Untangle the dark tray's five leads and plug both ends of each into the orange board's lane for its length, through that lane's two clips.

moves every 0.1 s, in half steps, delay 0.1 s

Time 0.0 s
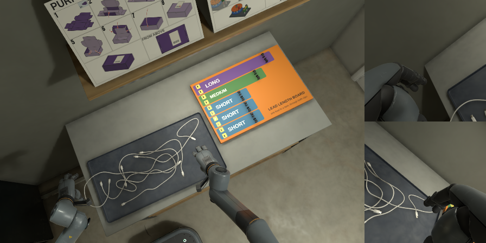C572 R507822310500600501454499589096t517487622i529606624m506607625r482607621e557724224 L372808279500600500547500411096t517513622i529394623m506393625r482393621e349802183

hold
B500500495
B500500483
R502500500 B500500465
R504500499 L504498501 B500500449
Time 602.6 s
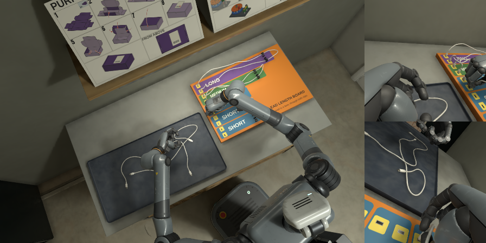C572 R521864383491599494404490473000t515533607i524549610m506545564r486543556e618830344 L478844342575564517536482408009t517472607i526435609m506456575r487460567e470815224

R499510504
R500510500
hold
hold
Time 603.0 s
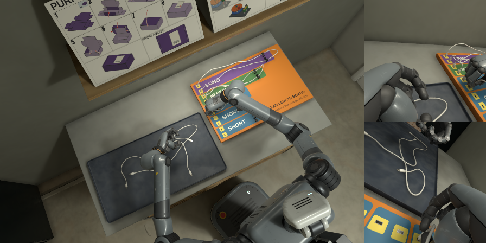C572 R521864383491599494404490473000t515533607i524549610m506545564r486543556e618830344 L478844342575564517536482408009t517472607i526435609m506456575r487460567e470815224

hold
R500510502
R499510504
R499510506
hold
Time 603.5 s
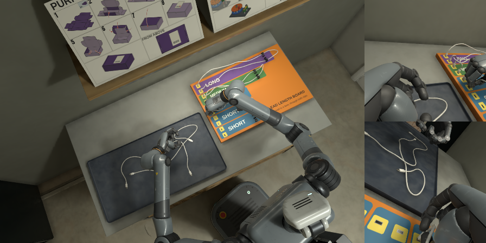C572 R521864383491599494404490473000t515533607i524549610m506545564r486543556e618829344 L478844342575564517536483408009t517472607i526435609m506456575r487460567e470815224

hold
hold
R501516504
R501522504
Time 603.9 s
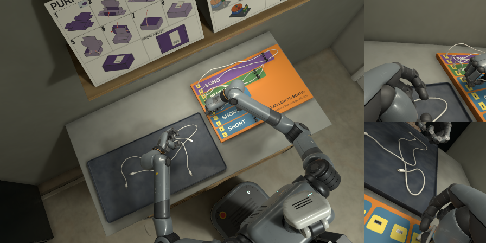C572 R521864383491599494404490473000t515533607i524549610m506545564r486543556e618829344 L478844342575564517536483408009t517472607i526435609m506456575r487460567e470815224

hold
Ri499483485
R501520504
hold
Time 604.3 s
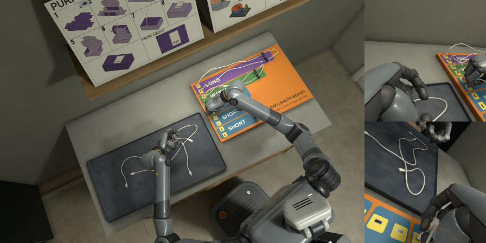C572 R521864383491599494404489473000t515533607i524549610m506545564r486543556e618829344 L478844342575564517536483408009t517472607i526435609m506456575r487460567e470815223

R501520504t505519491
R503526503
R505530503
R503530503
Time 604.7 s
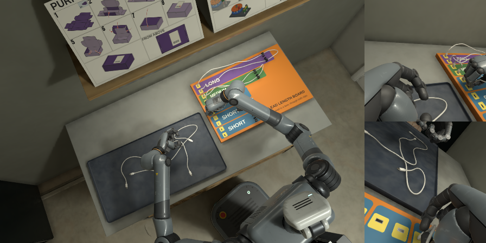C572 R521865383490599494404489473000t515533607i524549609m506545564r486543555e618830344 L478844342575564517536483408009t517472607i526435609m506456575r487460567e470815224

hold
hold
R501514502
R500502502t505518491
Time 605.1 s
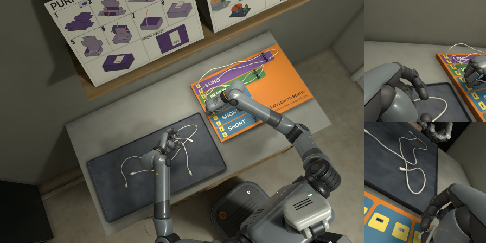C572 R521865383490599494404489474000t515533607i524549609m506545564r486543555e618830344 L478844342575564517536483408009t517472607i526435609m506456575r487460567e470815224

R500500502t503512495i499491491m500500502r500499503
Rt502500499i501508497m500500506r500499505
Rt502490501i502520499m500498509r500498510
Rt502487502i502521500m500499509r500499508
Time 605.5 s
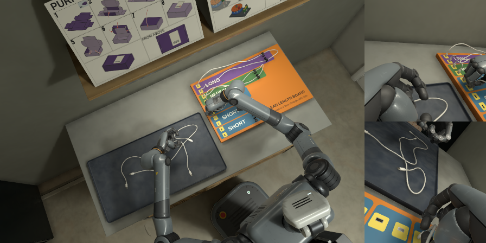C572 R521864384491599494404490473000t516534607i524552607m506544567r487542558e618830344 L478844342575564517536482408009t517472607i526435609m506456575r487460567e470815224

Rt500488502r500499508
Rt500495499i500505500r500500507
Rt500499499r500500507
Rt500501499m500500501
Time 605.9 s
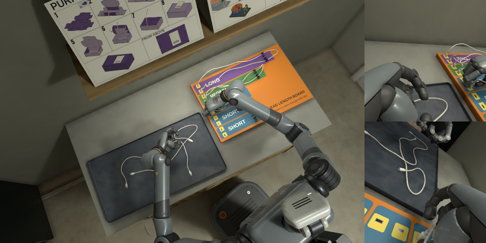C572 R521864383491599494404490473019t517522608i526570608m506544575r487540567e618830344 L478844342575564517536482408009t517472607i526435609m506456575r487460567e470815224

Ri500500501
Rr500500501
hold
Rr500500499
R500500502m500500499
R499482512r500500499
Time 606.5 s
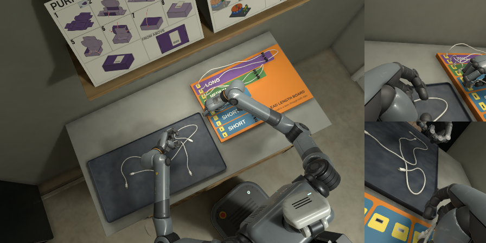C572 R521864383491599494404490473018t517523608i526570609m506544576r487540570e618830344 L478844342575564517536482408009t517472607i526435609m506456575r487460567e470815224

R501462523r500500499
R499440522r500500498
R500424518500502500500t500502500i500497500
R514424520500510498500t500505500i499495500
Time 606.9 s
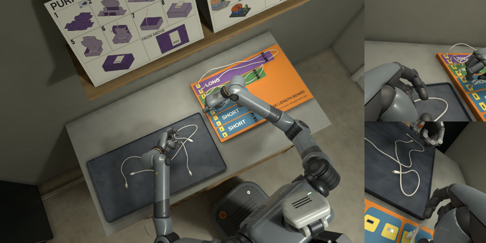C572 R521859386491599493404490474018t517523608i526570609m506544575r487540568e617826347 L478845343575564517536482408009t517472607i526435609m506456575r487460567e470815224

R533436524499520498500i499495500e519492507
R562460531499538496500i499495500
R586482535499554494500
R596492537501560494500t500501500
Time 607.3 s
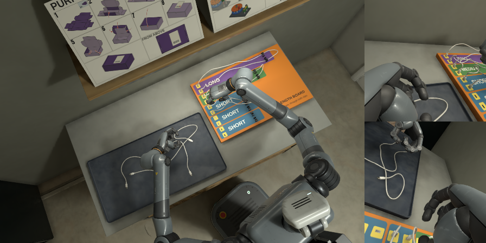C572 R528843392492600494401492490011t517527608i526565609m506544575r487540567e622824349 L477845342575564517536482408009t517472607i526435609m506456575r487460567e470815223

R598494536501562494500t500502500
R596496537499562494500t500501500
R596496537499560494500t500501499i500496498r500500499
R594496537500558492500i500500499r500500499
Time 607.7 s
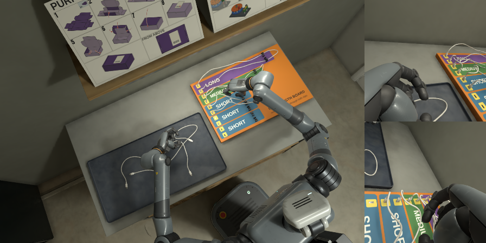C572 R550842401495600498407496536008t517529608i525563609m506544575r487540567e639828342 L478844343575564517536482408009t517472607i526435609m506456575r487460567e470815224

R590496536500556492500t500501500r500501500
R572496527499546494500i500502501r500500501
R551498518501532496500
R526500510501516496500
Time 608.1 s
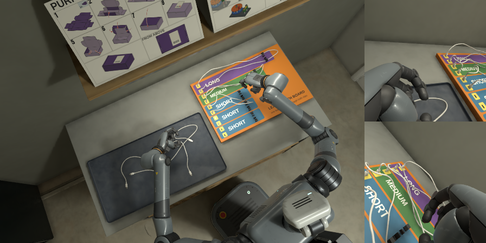C572 R569841408499600498429500570007t517530608i525563608m506544575r487541567e648828337 L478844343575564517536482408009t517472607i526435609m506456575r487460567e470815224

R507500504
hold
R500500500500500500500
R498500500500504500500
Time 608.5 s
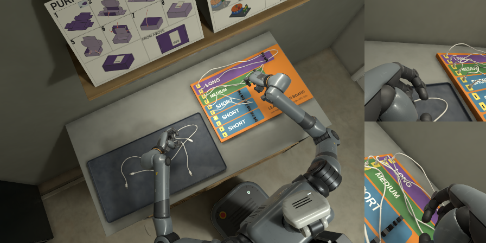C572 R572840409500600499434501575007t517530608i525563609m506544575r487540567e649828336 L478845343575564517536482408009t517472607i526435609m506456575r487460567e470815224

R490500500499516496500
R478500499500532492500
R463502499501546488500
R453504497501556486500
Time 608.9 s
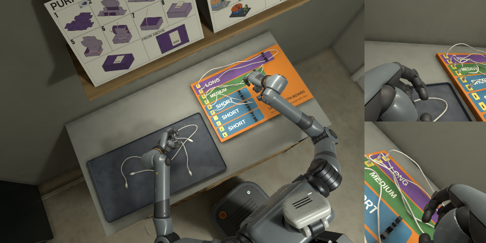C572 R571840409502600498441503580007t517530608i525563609m506544575r487540567e646829338 L478844343575564517536482408009t517472607i526435609m506456575r487460567e470815224

R455504498501560486500
R461504499501560486500
R466504498502560484500
R466506498502560484500
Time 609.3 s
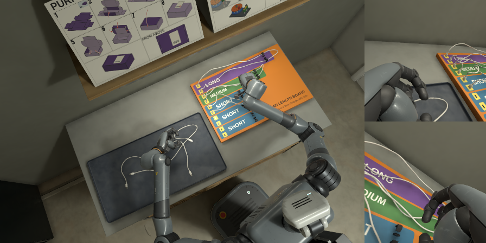C572 R561842409513599495485507599007t517530608i525563609m506544575r487540567e630828344 L477845343575564517536482408009t517472607i526435609m506456575r487460567e470815223

R469506499501550488500
R470504497500538492500e453468524
R470506495500534492500e499408566
R476512498500540490500e504358585
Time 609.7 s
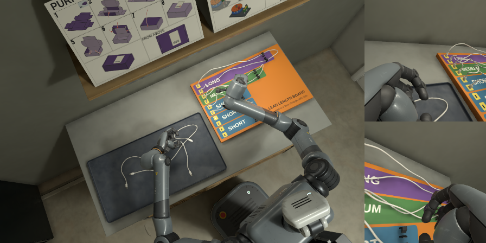C572 R554843408520597489524506597007t517530608i525563609m506544575r487540567e615824349 L477845343575564517536482408009t517472607i526435609m506456575r487460567e470815223

R484518500499552487500i500499500e472354565
R477528501500546490500e447400531
R468544497501524494500e445456507
R469554493500508500500e460498495
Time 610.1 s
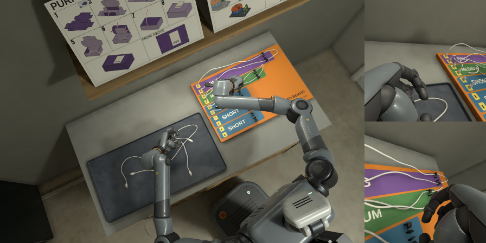C572 R549846408523596483555502584006t517530608i525562609m506544575r487540567e609797362 L478844343575564517536482408009t517472607i526435609m506456575r487460567e470815223

R477550494e471514491
R487536495
hold
hold
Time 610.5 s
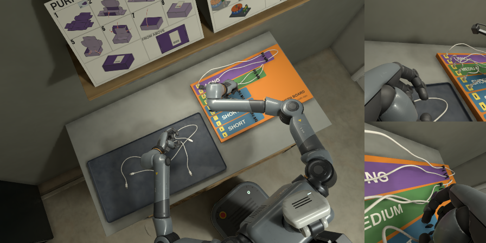C572 R544857406523596482558502581006t517530608i525562609m506544575r487540567e602798360 L478845343575564517536482408009t517472607i526435609m506456575r487460567e470815223

R500498500500500500500
hold
Ri500501500
R499510504
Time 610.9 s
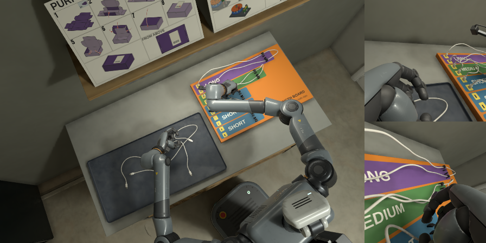C572 R544857406523596482558502581006t517530608i525562609m506544575r487540567e602798360 L478845343575564517536482408009t517472607i526435609m506456575r487460567e470815224

R496526507
R496536507
R496536507
R499530506
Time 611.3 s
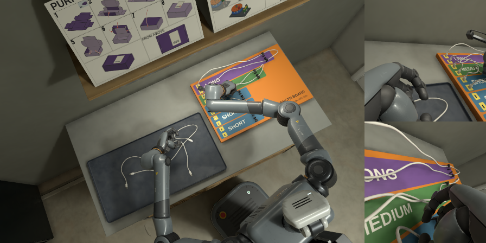C572 R543862407523595481558502581007t517530608i525563609m506544575r487540567e600800359 L478845343575564517536482408009t517472607i526435609m506456575r487460567e470815224

R500526502
R500518500
hold
hold
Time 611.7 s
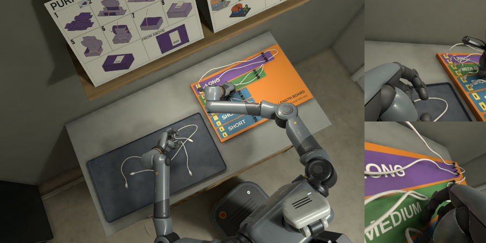C572 R543867408523596482558502581007t517530608i525563609m506544575r487540567e598803358 L478845343575564517536482408009t517472607i526435609m506456575r487460567e470815224

hold
R499494498
R497492493
R497498493
R499506496
